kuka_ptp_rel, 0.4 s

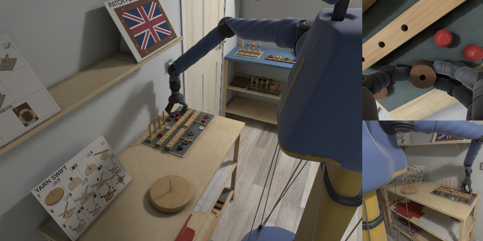R joints 82 45 -126 68 -50 9 77, 815 -553 14, -1 0 -100, 76 65 -1, 34, tips 0 -30 159, 15 25 160, -15 28 160. Torso joints 936. Base. Camera 282 994 1112, 25 -78 -58, -96 -28 -4

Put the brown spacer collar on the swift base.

GRIP(16.8)
SET_thumb({thumb_x 0.0, thumb_y 4.3, thumb_z -1.4})
SET_index({index_x 0.0, index_y -2.2, index_z -1.0})
SET_middle({middle_x 0.0, middle_y -3.9, middle_z -1.5})
